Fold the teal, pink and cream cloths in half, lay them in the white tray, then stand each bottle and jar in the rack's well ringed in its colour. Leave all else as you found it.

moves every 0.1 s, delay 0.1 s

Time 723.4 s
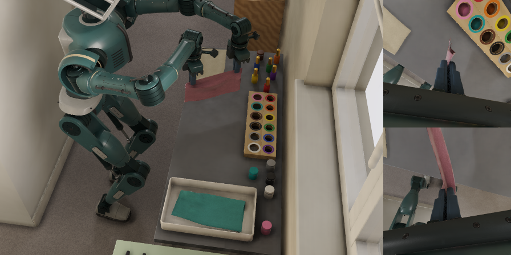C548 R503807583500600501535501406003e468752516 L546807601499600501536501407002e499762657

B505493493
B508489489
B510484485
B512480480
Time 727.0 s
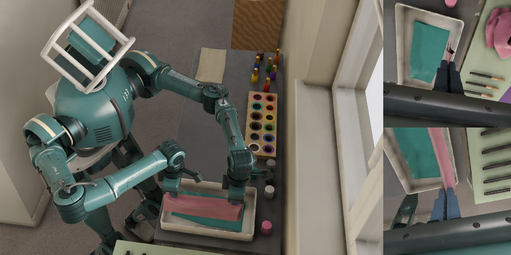C548 R488807451501600501484501401003e425752410 L535807444499600501485501401002e522762517

hold
hold
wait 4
R500503500 L501503499
R501508499 L501508499
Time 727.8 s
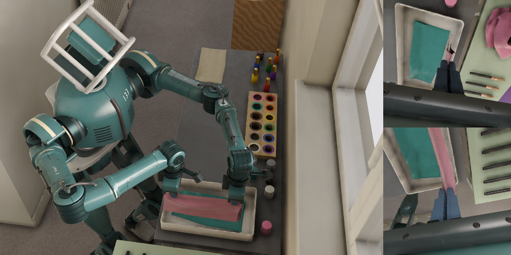C548 R488807451501600501484501401003e425752410 L535807444499600501485501401002e522762517

R502513499 L502513498
R503515498 L502515497
R503516498 L502517497499501500500
R502517498 L502518497
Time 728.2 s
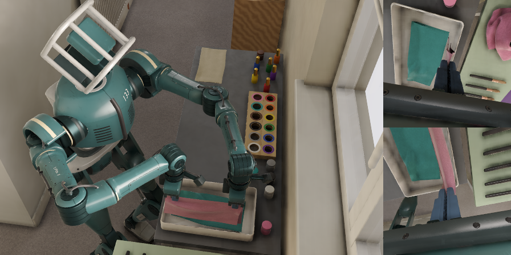C548 R489812450500600501484501401003e426755409 L535812443499600501485501401002e522766516

R503517499499500500500 L502517498
R503517499 L501517498499501499500
R502517501498501500500 L501516500498501499500
R502516504497501500500 L501516504497500500500
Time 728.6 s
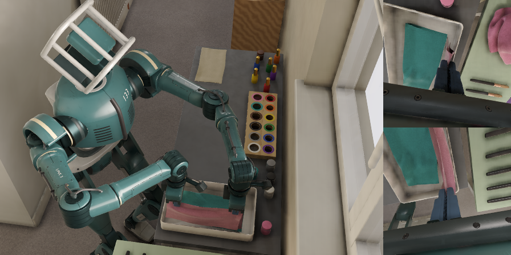C548 R490820450500600500484500401003e427759410 L536820442500600499483499401002e522770517

R502516507496500501500 L502516507496500501500
R502515508496500501500 L502515508496500501500
R502513509495500501500 L502514509495500501500
R501512510494500501500 L502512510494500501500e513507521
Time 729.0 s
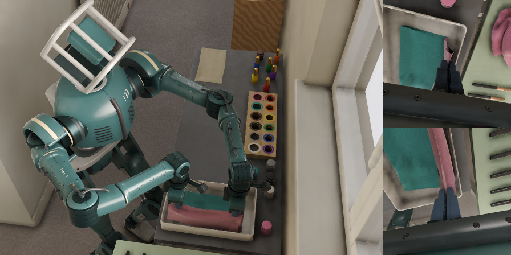C548 R491825452499600495484495401003e431760412 L537825445499600495483495402002e526773522

R502512511494500501500 L502512511494500501500e512507522
R502512511495500501500 L502512511495500501500e510507522
R502512511495500501500 L502513511495500501500
R502511511494500500500 L502512512494500501500
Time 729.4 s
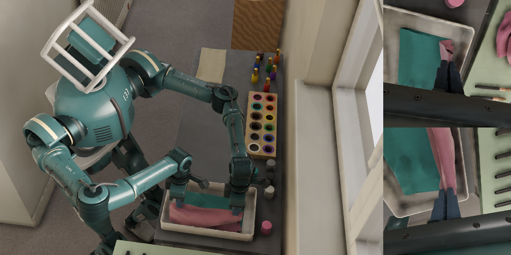C548 R492831457497599486484486402003e438761417 L537831450498599486484486402002e532777533

R502511512494500500500 L502511512494500501500
R502511512495500501500 L502511512495500502500
R502511512495501501500 L502511512495500501500
R502511512495501501500 L502511512495501501500
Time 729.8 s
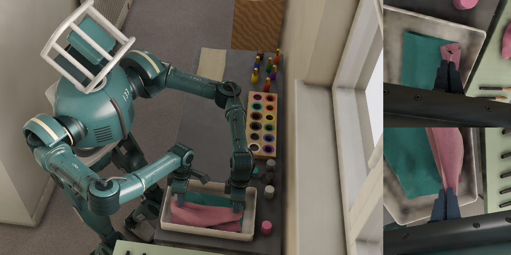C548 R493836462496597478484478404003e445763423 L538836455496597478484477404002e535781543

R502510512494500501500 L502510512494501501500
R502510512494500501500 L502510512494500501500
R502510512495500501500 L502510513495500501500
R502510513495500501500 L502510513495500501500
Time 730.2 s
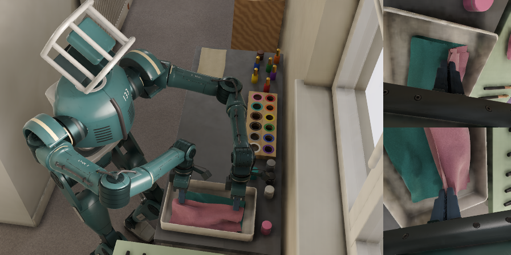C548 R494840468495595470484470406003e451765430 L539840460495595470484469406002e536785553

R502509513495500501500 L503510513495500501500
R502509513495500500500 L503510513495500501500
R502509513495500500500 L503509513495500501500
R502509513495500501500 L502509513495500501500
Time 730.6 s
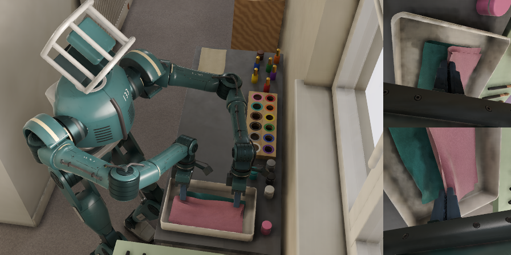C548 R495844473494593463485463409003e456767438 L540844466494593463485462409002e536788562

R502507511496500501500 L502506511496500500500
R501505508 L501505508497500500500
R500502504499500500500 L500502504
hold
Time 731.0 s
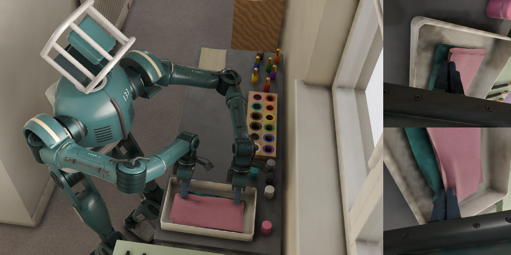C548 R495847477493591459485458410003e458769443 L541847470493591458485457411002e536789567

hold
hold
hold
R500500500500500500518 L500500500500500500518
hold
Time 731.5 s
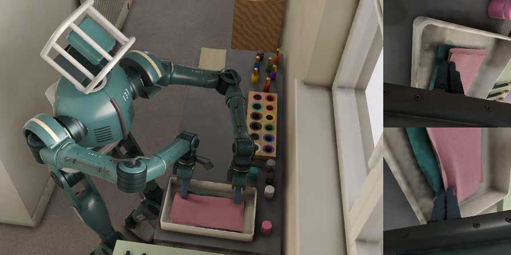C548 R495847477493591458485458411006e458769443 L541847470493591458485458411004e536789567

hold
hold
hold
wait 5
R501497504 L501497503501500500500
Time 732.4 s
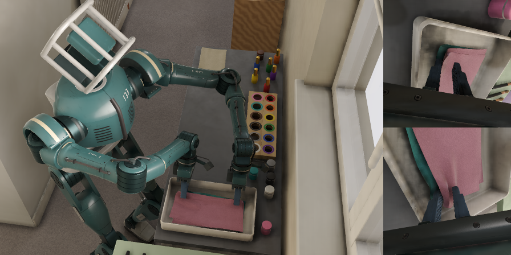C548 R495847477493591458485458411021e458769443 L541847470493590458485457411020e536789567

R502492508501500500500 L501493507502500500500
R502487511503500500500 L502487510503500500500
R502483512505499499500 L502483512505500499500e502487505
R502480510508499499500 L502479510508500498500e503484497
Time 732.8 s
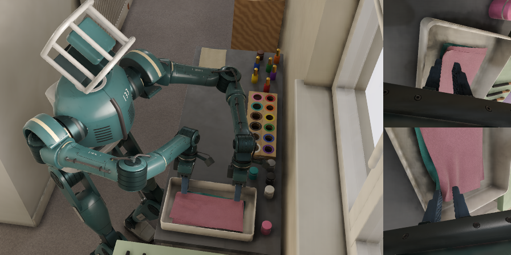C548 R496843481493592461485460409021e459767444 L541843473493592461485461409020e536788568

R501478507511500498500 L501478507511500498500e503484490
R499480502512500498500 L499479503512499499500e503484482
R498481499512499498500 L498481502512498499500
R497483497511497499500 L497483500512498499500
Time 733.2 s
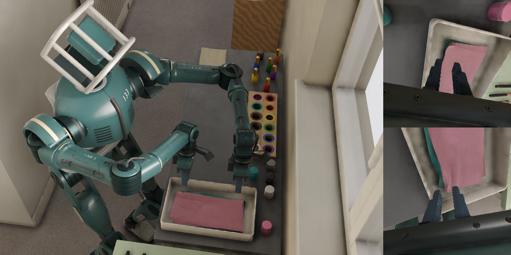C548 R496834483496597476485475404021e455764438 L542834476496597476485475404020e537781565

R495485494511497499500 L496484498511497499500
R495486492511497499500 L496485496511497498500
R495486492511497499500 L495486496511497498500
R496488494509498499500 L496488498509498499500
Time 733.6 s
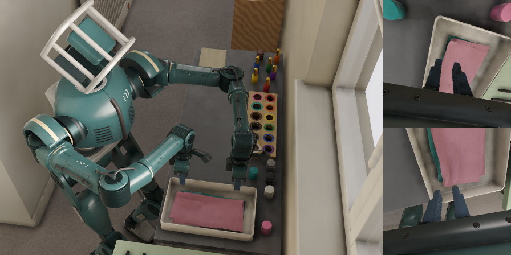C548 R494827480499600494489494401021e447763426 L540827475499600494489494401020e537774553

R497491496507498499500 L497491499507498499500
L499495500
hold
R500500500
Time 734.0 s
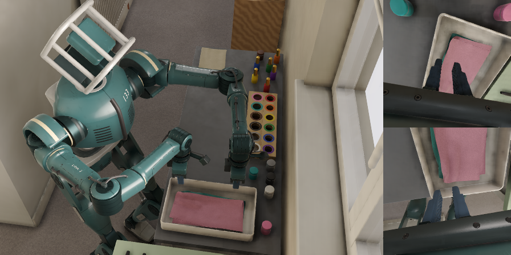C548 R493825479500600500491500400021e444763422 L539825475500600500491500400020e537772549

hold
R500500499
R499504495500501500500
R499509491500502500500
R498514486500502500500
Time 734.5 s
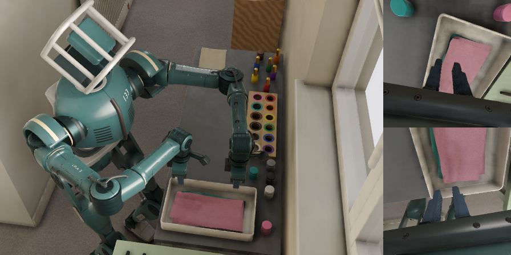C548 R493826478500600500490500400021e443764421 L539825475500600500491500400020e537772550

R497518482500503500500
R496520479500503500500
R497520480500503500500e489508489
R497522482500503500500e490506491
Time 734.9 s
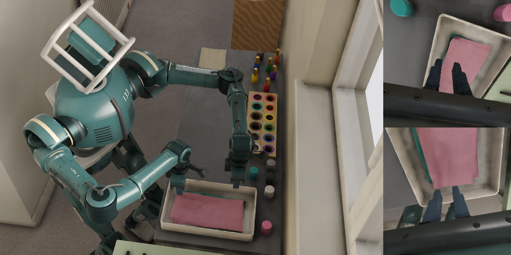C548 R492833470500600500486500401021e439768417 L539825475500600500491500400020e537772550

R498524485500503500500e492511492
R498526488e495514495
R499525492 L500499499
R499523496
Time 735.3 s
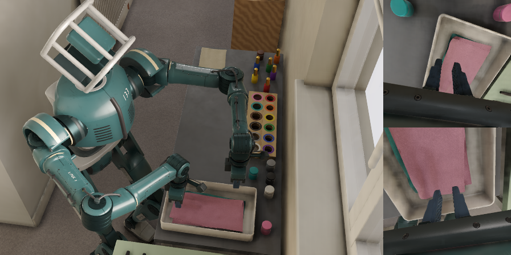C548 R491844464500600500483500401021e436773414 L539825475500600500491500400020e537772550

R501515498
R500509499
hold
hold
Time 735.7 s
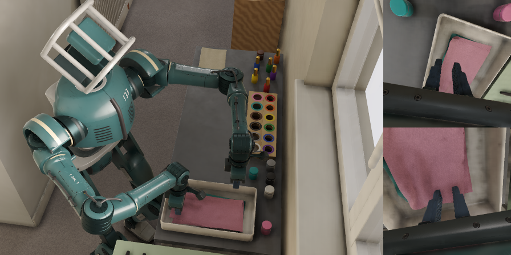C548 R491850463500600500483500401021e436776415 L539825474500600500491500400020e537772549

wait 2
R500501500
hold
R500502500
R500502500
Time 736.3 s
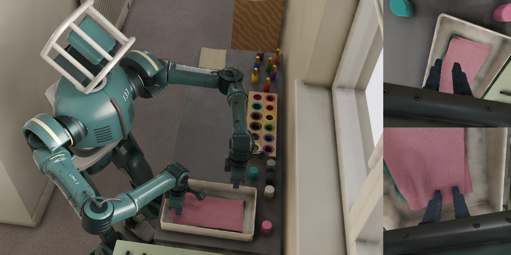C548 R491850463500600500483500401021e436776415 L539825474500600500491500400020e537772549

R500502500
hold
R500501500
hold
hold
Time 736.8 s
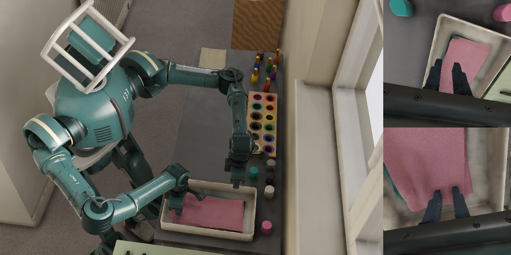C548 R491851463500600500483500401021e436776415 L539825474500600500491500400020e537772549

hold
R500500499
R500501498
R501501497
R501502496
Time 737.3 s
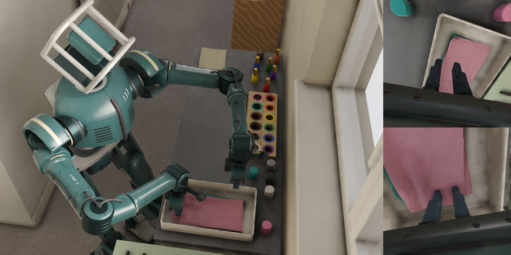C548 R491851462500600500483500401021e436776414 L539825474500600500491500400020e537772549

R501502495
R501502495
R502502494
R502502494
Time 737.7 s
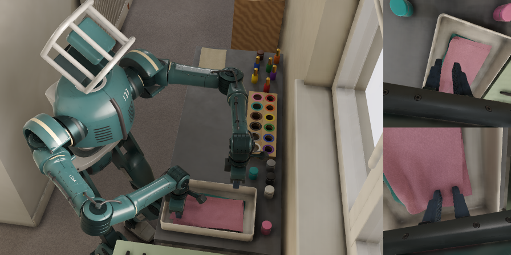C548 R491852460500600500483500401021e435777414 L539825474500600500491500400020e537772549

R501502495
R501502496
R501502497
hold
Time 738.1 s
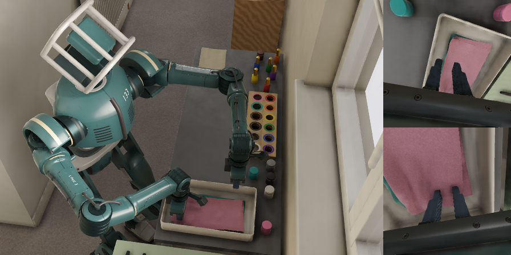C548 R492852459500600500483500401021e435777414 L539825474500600500491500400020e537772549

hold
R500495499
R500488500
R500479502
R500473505
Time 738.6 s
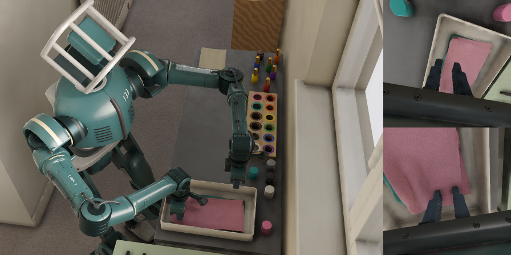C548 R492849459500600500483500401021e435774413 L539825474500600500491500400020e537772549

R500472509500499500500
R500474515500497500500
R500476519500497500500
R500477521500497500500
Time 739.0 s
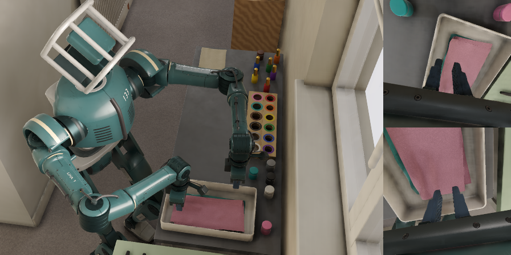C548 R492837463500600500486500401021e436769415 L539825474500600500491500400020e537772549

R500478520500497500500
R501479520500497501500
R501482516
R500487512500499500500
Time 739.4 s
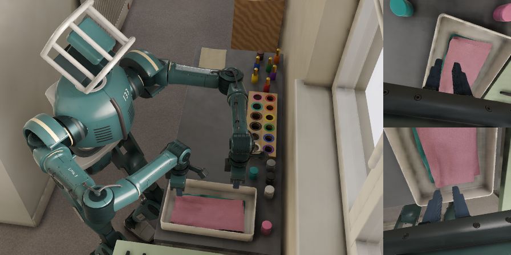C548 R492828472500600500490500401021e440764419 L539825474500600500491500400020e537772549

R500493506
hold
hold
hold
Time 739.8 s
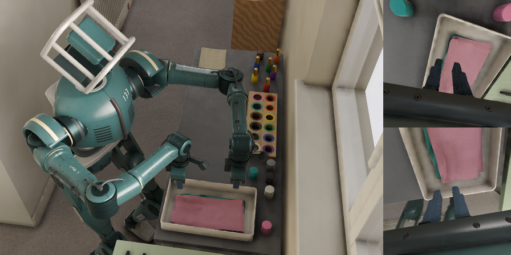C548 R492825474500600500490500400021e441763419 L539825474500600500491500400020e537772549

B500501500
B499502501
B497505503
B496507504
B495510505
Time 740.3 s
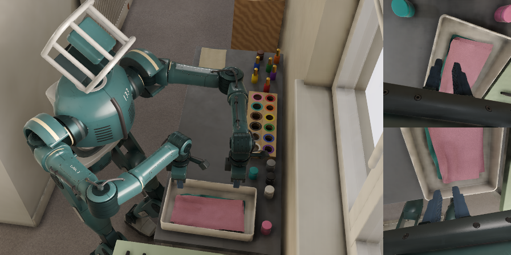C548 R493825476500600500491500400021e442763422 L540825476500600500491500400020e537772552

B494512506
B493515508
B492517509
B491519510
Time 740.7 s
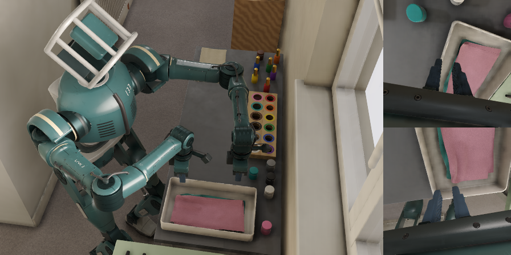C548 R495825482500600500492500400021e445763426 L542825484500600500493500400020e538772559

B489521511
B488523512
B487526514
B487528515
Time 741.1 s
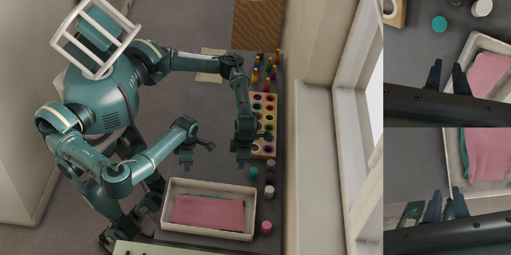C548 R498825494500600500496500400021e450763437 L545825497500600500496500400020e539772572

B486529515
B485530516
B483532517
B483534518
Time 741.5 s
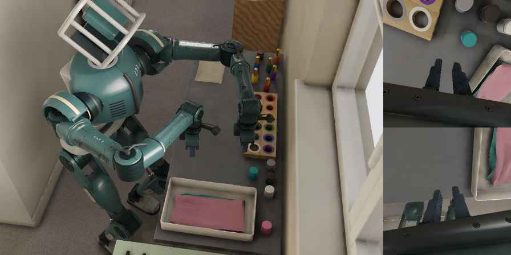C548 R503825514500600500501500400021e459763457 L550825519500600500501500400020e539772597

B482536519
B482536519
B481537520
B481538520
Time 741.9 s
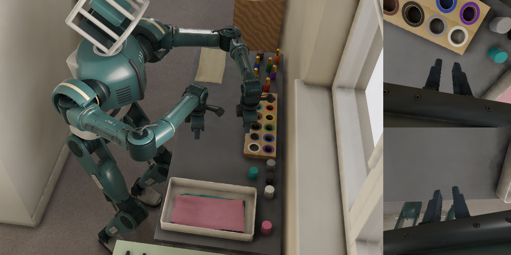C548 R507825533500600500506500400021e465763471 L553825541500600500506500400020e539772615

B480540521
B480540521
B480540521
B479541522
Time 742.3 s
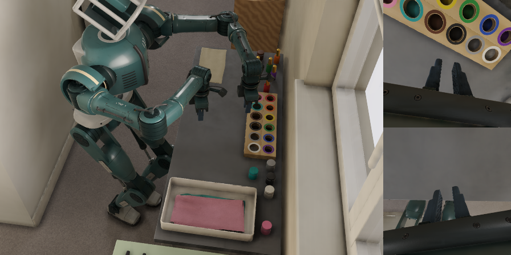C548 R511825560500600500513500401021e474763498 L556825571500600500513500401020e537772647

B479541522
B479540522
B480540521
B480540521
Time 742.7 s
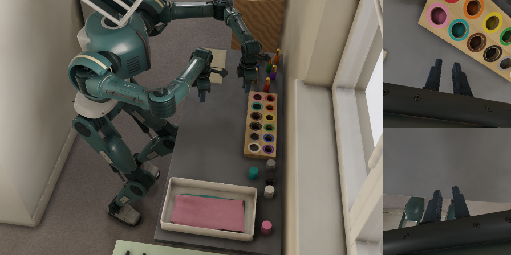C548 R512825586500600500519500402021e480763521 L557825599500600500519500402020e533772674

B480540521
B480540521
B481538520
B481538520
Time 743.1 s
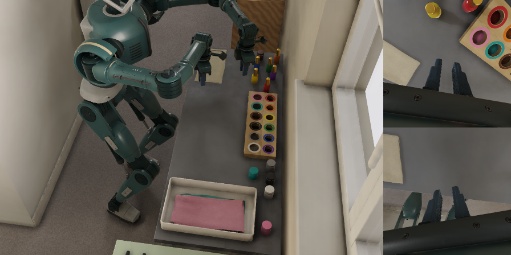C548 R513825607500600500524500403021e483763538 L557825623500600500525500403020e529772693

B481536520
B482536519
B483534518
B484533517
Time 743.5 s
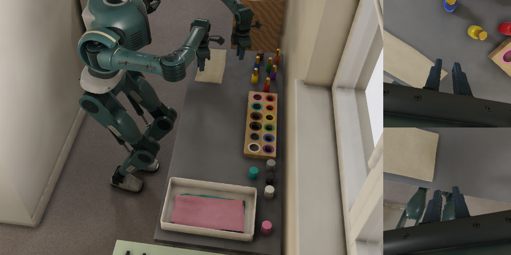C548 R511825633500600500531500405021e486763565 L554825652500600500531500405020e521772722

B484531517
B485530516
B486528515
B487526513
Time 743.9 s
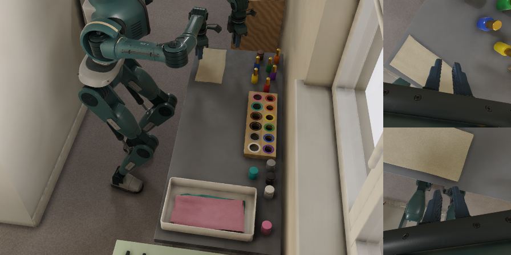C548 R509825652500600500535500406021e487763582 L551825673500600500536500407020e515772741

B488524512
B489522512
B491519511
B492517509
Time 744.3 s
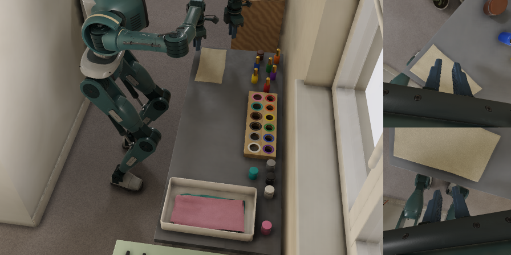C548 R507825666500600500539500408021e488763595 L548825689500600500539500408020e510772755

B493515508
B493513507
B495511505
B496508504
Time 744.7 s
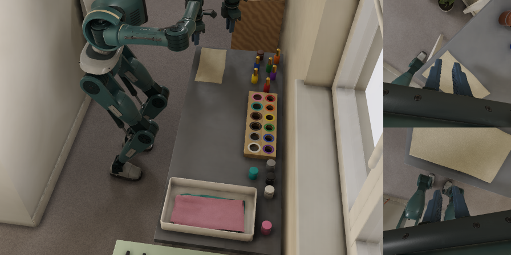C548 R505825675500600500541500409021e488763603 L546825698500600500541500409020e506772763

B497505503
hold
hold
hold
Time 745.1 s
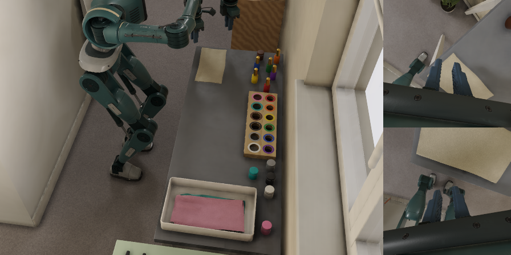C548 R505825677500600500541500409021e488763604 L545825701500600500542500409020e505772765

hold
hold
R500500496500497500510 L498500500500497500510
R500500492500493500500 L496501499500493500500
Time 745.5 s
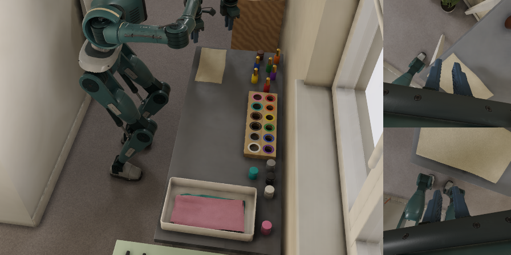C548 R505825677500600500542500409021e488763604 L545825701500600500542500409020e505772765

R499500488500488500500 L493501498500489500500
R499500485500485500500 L491501498500485500500
R500501483500484500500 L490501498500484500500
R500502482500484500500 L489502497500484500500
